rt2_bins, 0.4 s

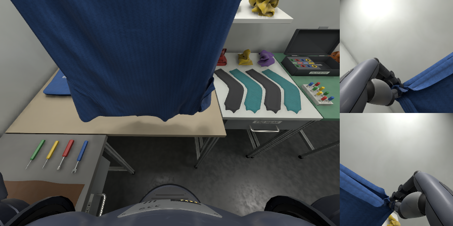R 464 -145 709, 72 2 -69, 69 3 72, 0, tips 15 39 124, 21 50 125, 3 45 125, -13 47 121, -28 49 110. L 471 300 709, 72 -4 -69, -69 4 -72, 0, tips 15 -41 124, 21 -51 126, 2 -48 126, -12 -47 122, -28 -88 109. Base. Head 0 54. Camera 118 0 597, 58 0 -81, 0 -100 0

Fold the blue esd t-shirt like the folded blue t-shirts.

0 128 128 128 128 128 128 255 128 128 128 128 128 128 128 128 128 128 128 128 128 128 128 128 128 128 128 128 128 255 128 128 128 128 128 128 128 128 128 128 128 128 128 128 128 124 128 128 128 128
